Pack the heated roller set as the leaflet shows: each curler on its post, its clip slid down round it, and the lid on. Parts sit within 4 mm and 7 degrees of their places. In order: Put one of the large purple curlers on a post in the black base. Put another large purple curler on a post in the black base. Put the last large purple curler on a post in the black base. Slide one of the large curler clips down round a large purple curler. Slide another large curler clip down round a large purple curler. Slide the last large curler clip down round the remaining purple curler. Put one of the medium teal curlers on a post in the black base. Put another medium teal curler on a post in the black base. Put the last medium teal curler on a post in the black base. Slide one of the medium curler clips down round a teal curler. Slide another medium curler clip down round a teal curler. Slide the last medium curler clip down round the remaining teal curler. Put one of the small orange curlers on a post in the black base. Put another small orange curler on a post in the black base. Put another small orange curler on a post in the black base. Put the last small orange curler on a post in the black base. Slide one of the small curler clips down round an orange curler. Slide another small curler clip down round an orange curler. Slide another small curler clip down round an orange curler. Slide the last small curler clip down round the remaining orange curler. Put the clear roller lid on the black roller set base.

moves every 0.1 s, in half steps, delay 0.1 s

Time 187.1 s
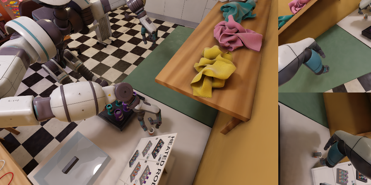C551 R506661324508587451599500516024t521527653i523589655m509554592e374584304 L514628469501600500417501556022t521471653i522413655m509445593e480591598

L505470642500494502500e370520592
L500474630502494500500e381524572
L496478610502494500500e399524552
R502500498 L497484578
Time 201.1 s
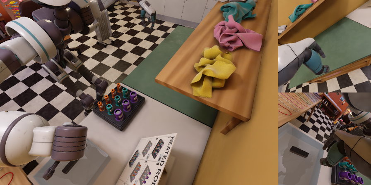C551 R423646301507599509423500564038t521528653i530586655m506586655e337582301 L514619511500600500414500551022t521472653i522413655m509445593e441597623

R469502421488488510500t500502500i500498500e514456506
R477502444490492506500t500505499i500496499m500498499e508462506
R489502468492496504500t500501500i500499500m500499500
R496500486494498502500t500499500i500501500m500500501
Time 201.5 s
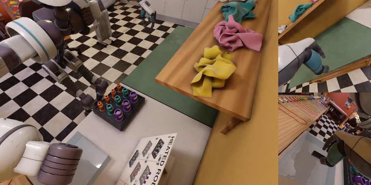C551 R417647283501600502418499557033t521531653i530584654m506585654e339573302 L514619511500600500414500551022t521472653i522413655m509445593e441597623

Rm500501501
R500500500
hold
hold
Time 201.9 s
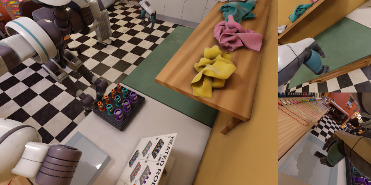C551 R416647281500600500418500557034t521531653i530585654m506585655e339572302 L514619511500600500414500551022t521472653i522413655m509445593e441597623

hold
R500514506t500503500i500498500m500496499
R502528512t500504500i500496500m500494499
R502536510t500504500m500495500
R502534504t500504500i500496500m500496500
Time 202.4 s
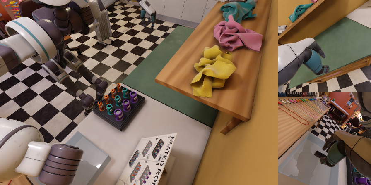C551 R416650283500600500418500557030t521533653i530583654m506582654e339573302 L514619511500600500414500551022t521472653i522413655m509445593e441597623

R500524500i500496500m500496500
R498512500t500503500i500496500m500495500
Rt500503500i500496500m500496500
Rt500500501i500496500m500496500
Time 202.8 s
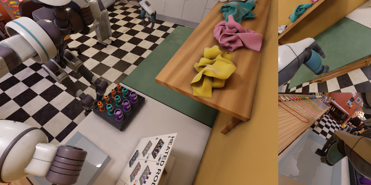C551 R416655283500600500418500557021t521536653i530578654m506577654e340574302 L514619511500600500414500551022t521472653i522413655m509445593e441597623

R500500500t500499500i500496500m500495500
Ri500496500
Ri500496500m500501500
Ri500495500m500501500
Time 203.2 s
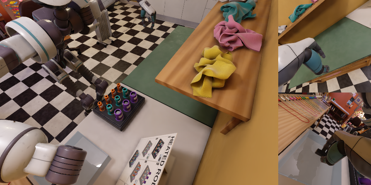C551 R416655283500600500418500557017t521536653i530573654m505572655e340574302 L514619511500600500414500551022t521472653i522413655m509445593e441597623

Rt500504500i500499500m500498500
R502498500t501509498i500496498m500496499
R506488508t501514497i500493497m501494498
R512470520t501514496i500491496
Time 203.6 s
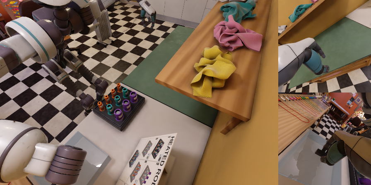C551 R416655283500600500418500557015t521537653i530572655m505572655e340574302 L514619511500600500414500551022t521472653i522413655m509445593e441597623

R521442540t501515497i500491497m501494498
R531416561t501514496e512458508
R543404579e522444512
R550404591m500493497e532434517
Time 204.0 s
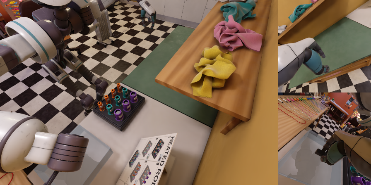C551 R420645291500600500418500557013t522538653i530571654m506572655e341570303 L514619511500600500414500551022t521472653i522413655m509445593e441597623

R552408597e540422523
R552410599e544424525
R552422599
R552440599
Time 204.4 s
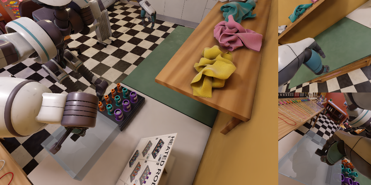C551 R430626311500600499418501557013t522538653i530571654m506571655e348555307 L514619511500600500414500551022t521472653i522413655m509445593e441597623

R554466599
R554486599
R554496599
R552498599e562490515
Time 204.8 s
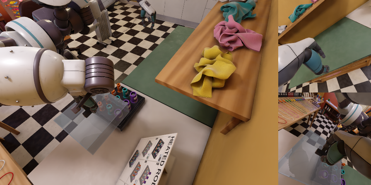C551 R441618331500600499418500557013t522538653i530571654m506571655e360546311 L514619511500600500414500551022t521472653i522413655m509445593e441597623

R552502601e564496515
R552508599e568494519
R550522593e568498519
R544540585e566528507
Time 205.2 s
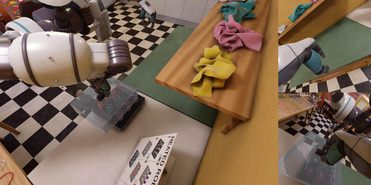C551 R452619352499600499418500557013t522538653i530571654m506571655e374544315 L514619511500600500414500551022t521472653i522413655m509445593e441597623

R535556565e556542499
R525566544e544552493
R514564524e524548488
R504558510e510550484
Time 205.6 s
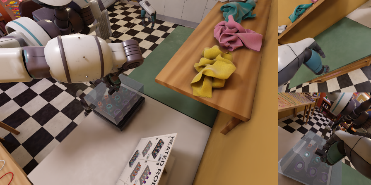C551 R460630366499600499417500557013t522538653i530571654m506571655e386551316 L514619511500600500414500551022t521472653i522413655m509445593e441597623

R500538504502500498500e502546484
R500522500e500534488
R500508500
hold
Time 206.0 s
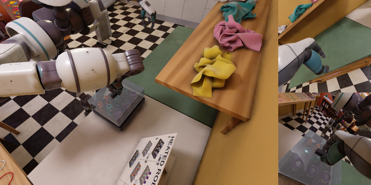C551 R460639368500600500417500556013t522538653i530571654m506571655e388560314 L514619511500600500414500551022t521472653i522413655m509445593e441597623

hold
hold
R500498500
hold
